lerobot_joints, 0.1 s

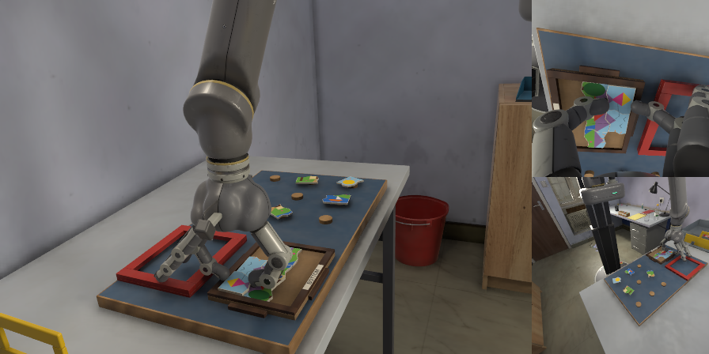R joints -50 69 -9 93 17 21 1, 468 366 800, 5 0 -100, 95 32 4, 33, tips 0 -30 158, 30 119 162, 0 27 160, -30 116 164. Torso joints 943. Base. Camera 37 768 1182, 62 -70 -35, -77 -63 -9
{"j1.pos": -50.1, "j2.pos": 68.8, "j3.pos": -9.2, "j4.pos": 92.9, "j5.pos": 17.5, "j6.pos": 20.7, "j7.pos": 1.3, "grip.pos": 22, "thumb_x.pos": 0.0, "thumb_y.pos": -29.6, "thumb_z.pos": 158.2, "index_x.pos": 30.3, "index_y.pos": 119.3, "index_z.pos": 161.8, "middle_x.pos": 0.0, "middle_y.pos": 26.6, "middle_z.pos": 159.8, "ring_x.pos": -30.3, "ring_y.pos": 115.8, "ring_z.pos": 164.1, "t1.pos": 942.9, "forward.pos": 0.0, "left.pos": 0.0, "turn_left.pos": 0.0}

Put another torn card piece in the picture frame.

{"j1.pos": -50.1, "j2.pos": 68.8, "j3.pos": -9.2, "j4.pos": 92.9, "j5.pos": 17.5, "j6.pos": 20.7, "j7.pos": 1.3, "grip.pos": 20, "thumb_x.pos": 0.0, "thumb_y.pos": -28.3, "thumb_z.pos": 158.0, "index_x.pos": 30.3, "index_y.pos": 119.5, "index_z.pos": 161.8, "middle_x.pos": 0.0, "middle_y.pos": 25.3, "middle_z.pos": 159.7, "ring_x.pos": -30.3, "ring_y.pos": 116.0, "ring_z.pos": 163.9, "t1.pos": 942.9, "forward.pos": -0.1, "left.pos": 0.0, "turn_left.pos": 0.0}
